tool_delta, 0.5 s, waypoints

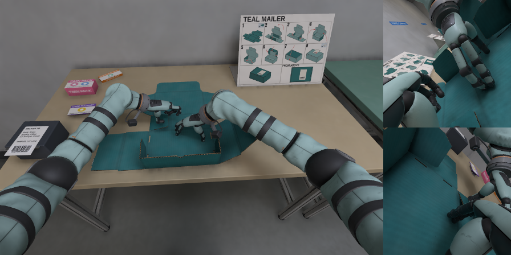R -5 513 409, -2 100 1, -95 -3 30, 81, tips 14 -8 103, 18 90 104, 4 90 105. L -78 500 483, 33 94 9, -90 34 -27, 33, tips 13 -8 91, 13 -70 92, 5 -37 62. Base. Head 0 42. Camera 526, 0 75 66, 100 0 0

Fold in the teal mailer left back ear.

R500498511503501500489t500502500i500500500m500495502 L492514452500500500498t500498499i500500500m500500500 B500500500
